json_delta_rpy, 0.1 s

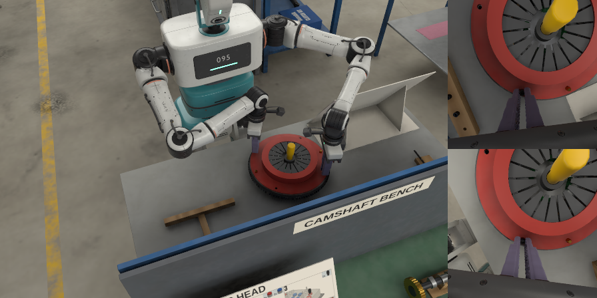R 276 66 67, 0 -1 -100, 85 -52 0, 11. L 474 253 68, 0 0 -100, -94 33 0, 11. Base. Camera 1175 -345 1203, -63 20 -75, 35 93 -5

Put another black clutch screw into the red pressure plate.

{"right": {"position": {"x": -0.3, "y": 0.3, "z": 0.0}, "rotation": {"roll": 0.2, "pitch": 0.1, "yaw": -12.7}, "grip": 0.00}, "left": {"position": {"x": 0.5, "y": -0.5, "z": 0.0}, "rotation": {"roll": -0.2, "pitch": 0.0, "yaw": -11.4}, "grip": 0.00}}
